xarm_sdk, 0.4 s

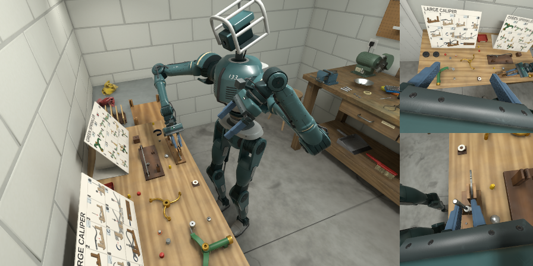R 369 -97 87, 9 61 -79, 99 -14 0, 21. L 420 337 480, 60 -35 -72, -51 -86 0, 110. Base. Camera 850 793 896, -47 -66 -58, -80 60 -2
right.set_servo_cartesian([369.1, -97.3, 86.8, 179.6, -37.9, 82.2])
right.set_gripper_position(163)
left.set_servo_cartesian([419.5, 337.2, 480.3, -179.7, -44.2, -30.5])
left.set_gripper_position(850)
base.move(0.0, 0.0, 0.0)

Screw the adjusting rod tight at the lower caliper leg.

right.set_servo_cartesian([369.2, -97.4, 87.0, 179.6, -37.9, 82.2])
right.set_gripper_position(12)
left.set_servo_cartesian([419.5, 337.2, 480.2, -179.7, -44.2, -30.5])
base.move(-0.1, 0.2, 0.0)
